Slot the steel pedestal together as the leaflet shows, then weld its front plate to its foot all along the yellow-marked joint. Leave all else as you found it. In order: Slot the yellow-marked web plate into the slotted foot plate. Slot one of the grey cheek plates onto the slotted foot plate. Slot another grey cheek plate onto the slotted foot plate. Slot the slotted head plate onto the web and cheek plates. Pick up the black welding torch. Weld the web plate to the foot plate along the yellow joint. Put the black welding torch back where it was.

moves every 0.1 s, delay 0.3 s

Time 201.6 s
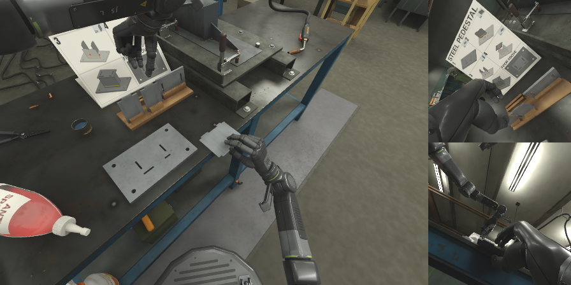C555 R515613328413500549500400500022t516529625i524566625m506565625r490540566l478539559e556633233 L454572362482597482571501430036t515479624i524428625m506427625r490460566l479461560e428524294 E492542

Rt500505500i500496500m500495500
Rt500505500i500496500m500495500
Rt500505500i500495500m500495500
Rt500505500i500495500m500499500
Rt500502499i500495500
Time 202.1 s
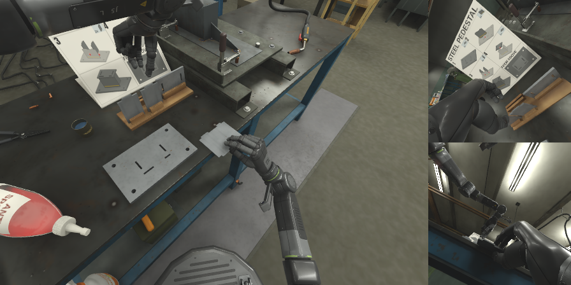C555 R515613328413500549500400500008t515536625i524560625m506557625r490540566l478539559e556633233 L454572362482597482571501430036t515479624i524428625m506427625r490460566l479461560e428524294 E492542

Rt500501499i500495500
Rt500507498i499498499m500495498
Rt501515495i498495497m500492496r500501498l501500498
Rt502522492i498492496m499489495r500500497
Rt503522491i498491496r500500497l501501497
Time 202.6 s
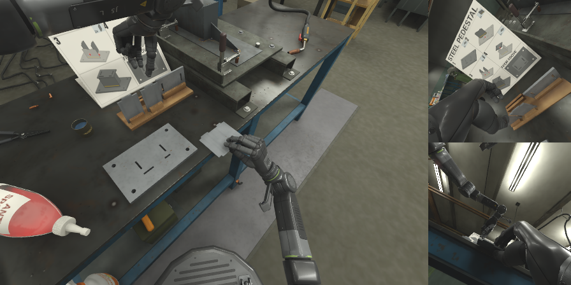C555 R515613328413500549500400500002t515539625i524555626m506556626r490540566l478539559e556633233 L454572362482597482571501430036t515479624i524428625m506427625r490460566l479461560e428524294 E492542

Rm499489495r500500497
Ri498491496r500500497l500500498
Rr500500497l500500498
Rr500500497l500500498
hold
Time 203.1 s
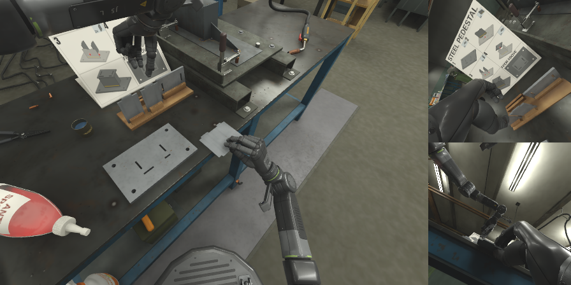C555 R514613328413500549500400500000t515541625i523555625m506555626r490540562l479540556e556633233 L454572362482597482571501430036t515479624i524428625m506427625r490460566l479461560e428524294 E492542

Rr500501497l500501498
hold
hold
Rr500501499l500501498
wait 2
Rr499501499
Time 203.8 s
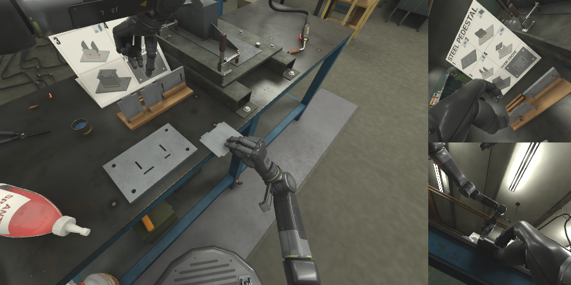C555 R514613328413500549500400500000t515541625i523555625m507554626r490541557l478542551e556633233 L454572362482597482571501430036t515479624i524428625m506427625r490460566l479461560e428524294 E492542

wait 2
R499500501
R499499501
R499496501e507500494
R498493501e510500494
R498491502e512499495
R498490502e511499495
R498490502e509499496
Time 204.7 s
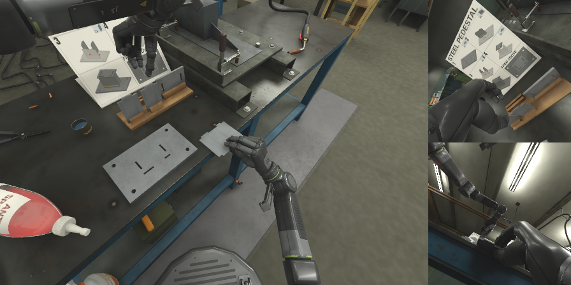C555 R514612328413500549500400500000t515541625i523555625m507554626r490542556l478542551e556633233 L454572362482597482571501430036t515479624i524428625m506427625r490460566l479461560e428524294 E492542

R498491501e506500495
R498494502500501500500e503500495
R499497501
R499499501t502519492i498489496m499489494r500501500
hold
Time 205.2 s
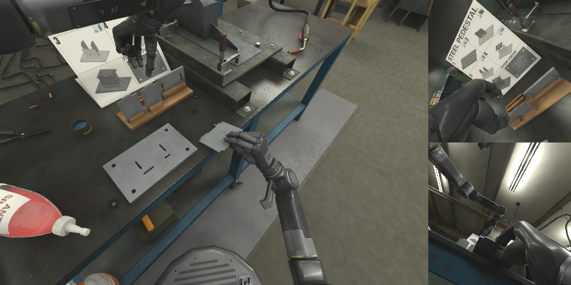C555 R514607328413500549500400500000t516541624i524556625m507555626r490542556l478542551e560633233 L454572362482597482571501430036t515479624i524428625m506427625r490460566l479461560e428524294 E492542

hold
R499499502499500499500
R498497502497500496500
R497494502493499492500e527496494
R496492503489499489500e539493495
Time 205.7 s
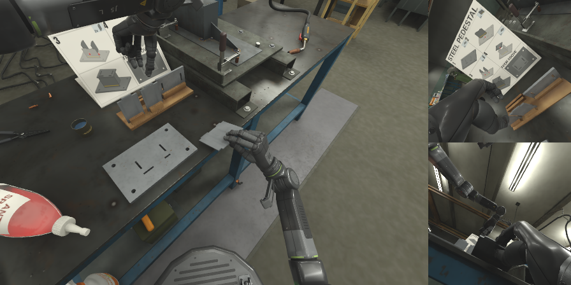C555 R514606328413500550500400500000t516541624i524556626m507554626r490543556l478542551e560633233 L454572362482597482571501430036t515479624i524428625m506427625r490460566l479461560e428523294 E492542

R496490504487500487500e548490499
R496489504486500486500
R495489505486500485500
R494488506486500485500
R493489506486500485500
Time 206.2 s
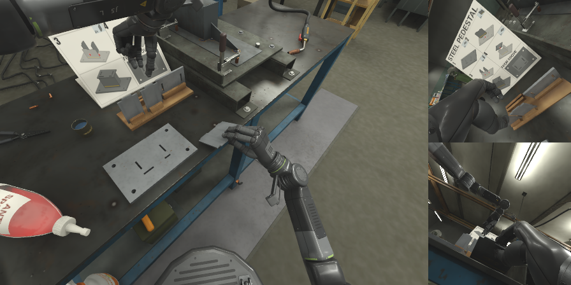C555 R513603329414519548486402513000t516541624i524556626m507555626r490543556l478542551e572631234 L454572362482597482571501430036t515479624i524428625m506427625r490460566l479461560e428524294 E492542

R493489506486500486500
R493490506488500488500e566434545
R495491505490500490500e544444535
R495492504490500490500e521467522
R493491505488500489500e503489516
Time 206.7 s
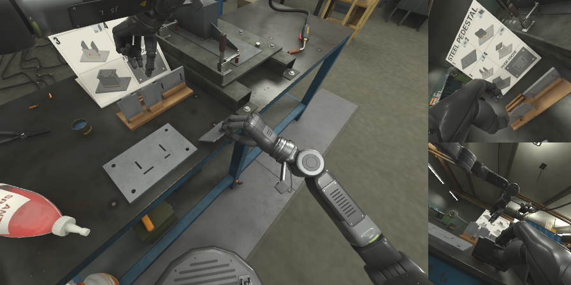C555 R510599331423550539462414535000t516541624i524556625m507554626r490543556l478542551e604614249 L454572362481597482571501430036t515479624i524428625m506427625r490460566l479461560e427524294 E492542

R492491507487501487500e494496519
R492491509486501486500e491494525
R493491510486501485500e492488530
R492492510486500485500e490484533
R491492510486500485500
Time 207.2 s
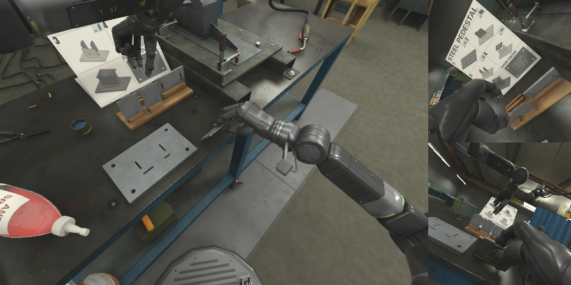C555 R508596332434570528448431549000t516541624i524555625m507554626r490543556l478542551e610602264 L454572362482597482571501430036t515479624i524428625m506427625r490460566l479461560e427523294 E492542

R490491510486500485500
R489492510485500485500
R488492512485500485500
R487493513486500485500
R487493512487500486500
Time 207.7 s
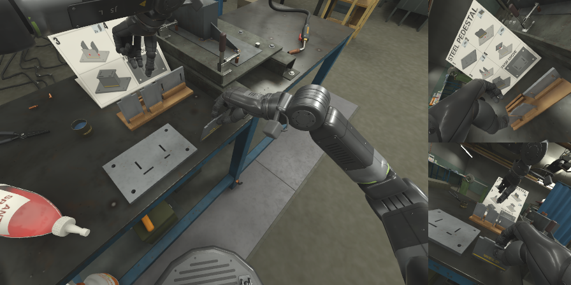C555 R505592336454588509434459563000t516541624i524555625m507554626r490543556l478542551e601597283 L454572362481597482571501430036t515479624i524428625m506427625r490460566l479461560e427523294 E492542

R488494511488500487500
R491495509491500490500
R494497506494500493500
R497499503
R498500502
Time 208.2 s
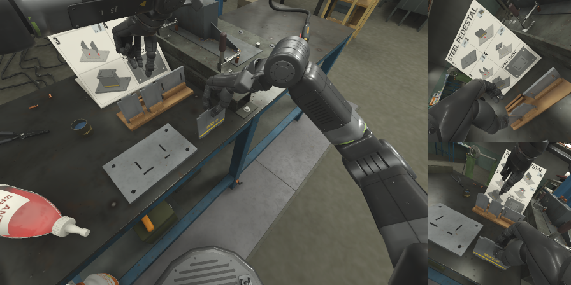C555 R501589340477596487428491569000t516541624i524555625m507554626r490543556l478542551e587586300 L454572362482597482571501430036t515479624i524428625m506427625r490460566l479461560e427523294 E492542

R498500501500500500500
hold
hold
hold
R498498501t501519493m498488494
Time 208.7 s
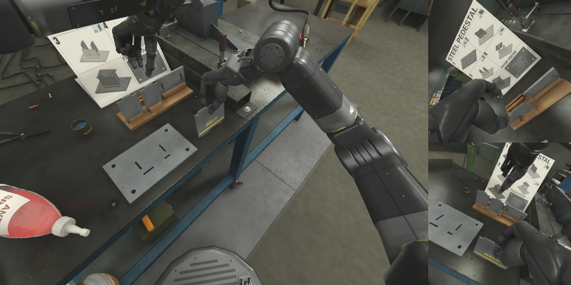C555 R500589341483597482427500569000t516541624i524555625m507554626r490543556l478542551e583583303 L454572362482597482571501430036t515479624i524428625m506427625r490460566l479461560e427523294 E492542

R496495499
R490491493
R483490487501500501500
R474492479502500501500
R468496473502500502500
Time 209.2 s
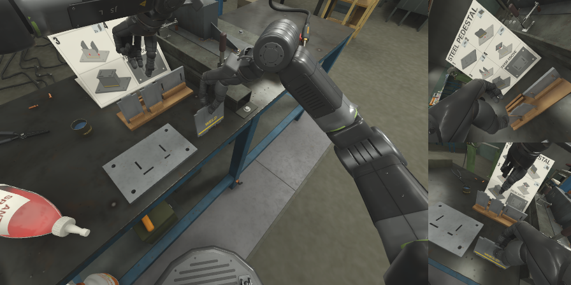C555 R499588341483597482427500569000t515541625i524555625m506554626r490543556l478542551e583582304 L454572362482597482571501430036t515479624i524428625m506427625r490460566l479461560e427523294 E492542

R463500468502500502500
R461503466502500502500
R461504466503500502500
R462504467503500503500
R466505470
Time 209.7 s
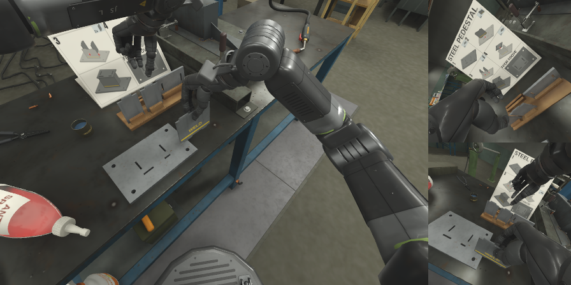C555 R487584330480597485428496569000t515540625i524555625m506554626r490543556l478542551e576583306 L454572362482597482571501430036t515479624i524428625m506427625r490460566l479461560e427523294 E492542

R470506475501500502500
R476506481501500501500
R481505485502499501500
R487504490501499501500
R492503494
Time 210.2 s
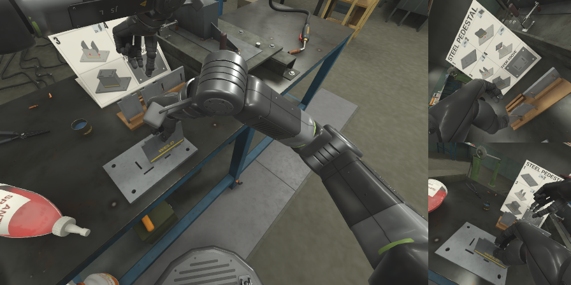C555 R471586315477597489428491569000t515540625i524555625m506554626r490543556l478542551e564586307 L454572362482597482571501430036t515479624i524428625m506427625r490460566l479461560e428523294 E492542

hold
hold
hold
R499501501
R499502500
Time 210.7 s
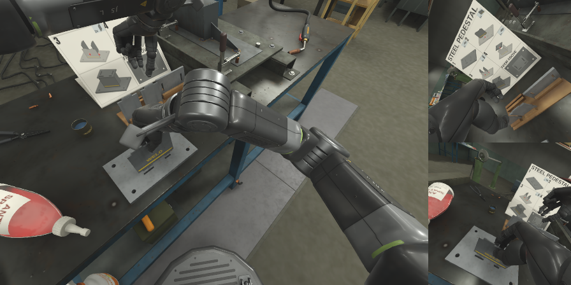C555 R465588310476596490427489568000t515540625i524555625m506554626r490543556l478542551e559588307 L454572362482597482571501430036t515479624i524428625m506427625r490460566l479461560e428523294 E492542

R499502500501499500500
R500503499501498500500
R500503500
R500503500
R499502500
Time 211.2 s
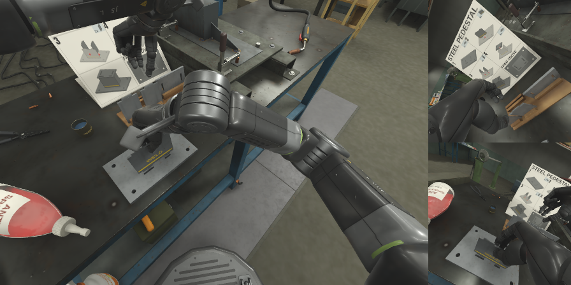C555 R465588309476597490427489568000t515540625i524555625m506554626r490543556l478542551e559588307 L454572362482597482571501430036t515479624i524428625m506427625r490460566l479461560e428523294 E492542

hold
hold
hold
R499501501
hold
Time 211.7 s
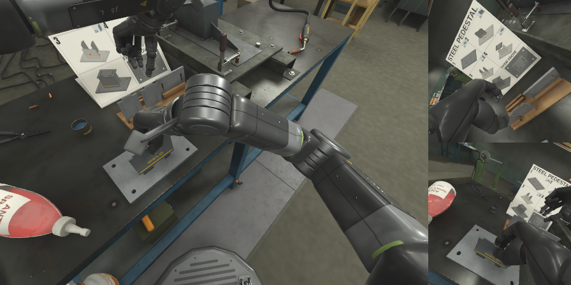C555 R465589309476597490426488567000t515540625i524555625m506554626r490543556l478542551e560589306 L454572362482597482571501430036t515479624i524428625m506427625r490460566l479461560e428523294 E492542

R499502501
R498502501
R498503501499499499500
R498504502
R497505503498500498500
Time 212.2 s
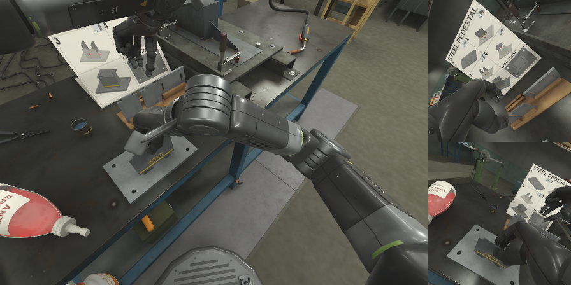C555 R465589309476597490426488567000t515540625i524555625m506554626r490543556l478542551e560589306 L454572362482597482571501430036t515479624i524428625m506427625r490460566l479461560e428523294 E492542

R497505503497500498500
R497504503497500498500
R498503503498500498500
R498502502
hold
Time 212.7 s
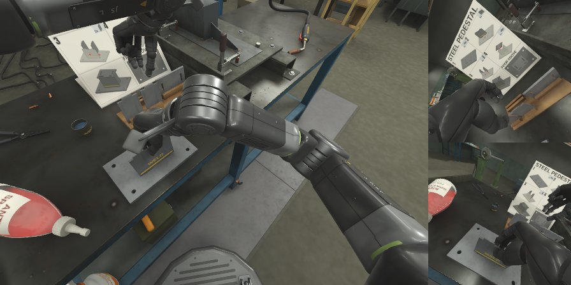C555 R465591309478597488426491566000t515540625i524555625m506554626r490543556l478542551e559589306 L454572362482597482571501430036t515479624i524428625m506427625r490460566l479461560e428523294 E492542

hold
R499503501t501515494i498493497m499492496
Rt500505498i499498499m500497498
Rt500499500i500501500m500501500
Rt500499500i500501500m500501500
Rt500498500i500502500m500502500
Rt500498500i500502500m500502500
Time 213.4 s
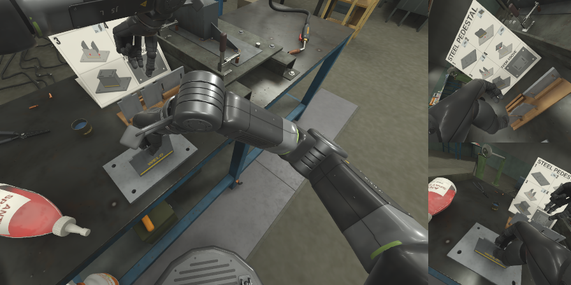C555 R464592310479597486426494566000t515540625i524555625m506554626r490543556l478542551e558589307 L454572362482597482571501430036t515479624i524428625m506427625r490460566l479461560e428524294 E492542

Rt500494500i500506500m500506500r500499501l500499501
Rt500490500i500511500m500510500r500500503
Rt500486499i500515500m500514499r500499504l500499504
Rt500488499m500511499r500497504l501497505
Ri500505500m500507500r500498506l501498506
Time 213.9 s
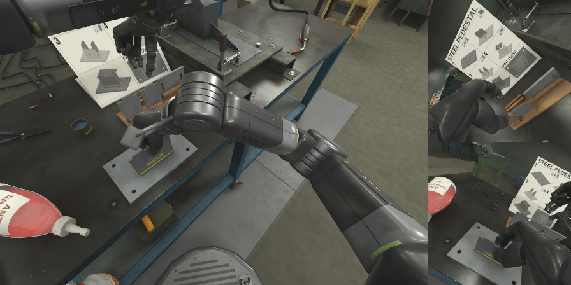C555 R465592310480597486426494567007t515536625i524559625m506558626r490543556l478542551e559589306 L454572362482597482571501430036t515479624i524428625m506427625r490460566l479461560e428523294 E492542

Rr500500504l501500503
Rr500500504l500501503
Rr500500502l501500502
hold
Rr500500501
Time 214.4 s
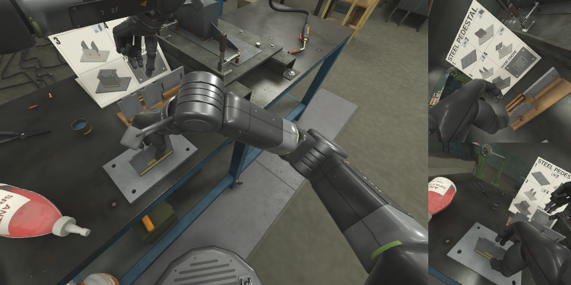C555 R465592310480597486426494566036t515522624i524573625m506572625r490540563l478539557e559589306 L454572362482597482571501430036t515479624i524428625m506427625r490460566l479461560e428523294 E492542

R498501501
hold
R499500501
R499499501
R499496501
R498489501
R499480501
R501471502
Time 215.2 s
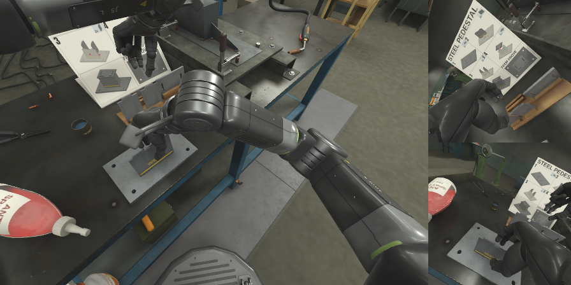C555 R465591310480597486426494566037t515521624i524572625m506572625r490540566l479539559e558589307 L454572362482597482571501430036t515479624i524428625m506427625r490460566l479461560e428523294 E492542

R505467503500501499500
R516469506502503499500
R527475509503504498500
R541482513504505497500
R549485516505506497500
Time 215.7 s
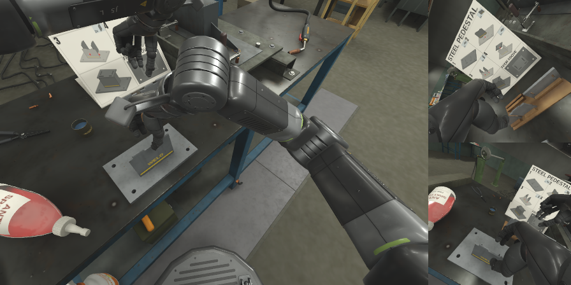C555 R466579310480597487426494567037t515521624i524572625m506572625r490540566l479539559e556582310 L454572362482597482571501430036t515479624i524428625m506427625r490460566l479461560e428523294 E492542

R554488517506507497500
R555489517506507496500
R555490517505507496500
R555490517505507496500
R555493517506507496500
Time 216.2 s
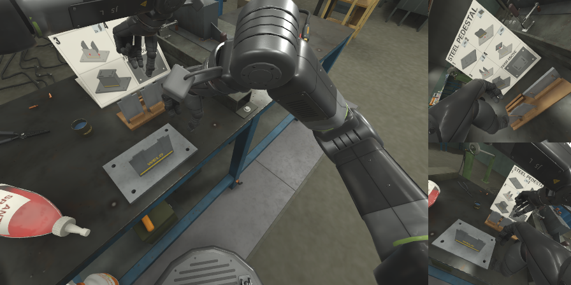C555 R488570317483598497433490573037t515521624i524572625m506572625r490540566l479539559e570576310 L454572362482597482571501430036t515479624i524428625m506427625r490460566l479461560e428523294 E492542

R555495517506507496500
R555498517506507496500
R556499517505507496500
R555500517506507496500e553494461 L499503501
R555500518506507496500 L499504501
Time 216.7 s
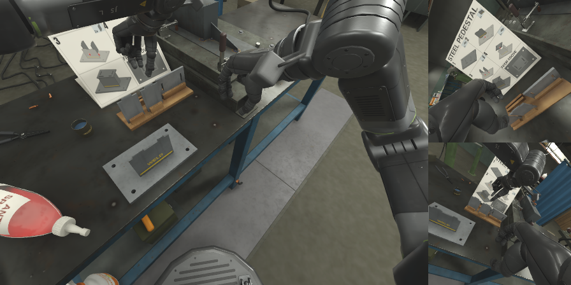C555 R516566325489599508441486580037t515521624i524572625m506572625r490540566l479539559e591573303 L454572362482597482571501430036t515479624i524428625m506427625r490460566l479461560e427523294 E492542

R555500518506507496500 L499507502
R556500518505507497500 L499510502
R556500518506508497500 L499513502
R555500517506508497500 L499514501
R555500518506507496500 L499514501499500499500
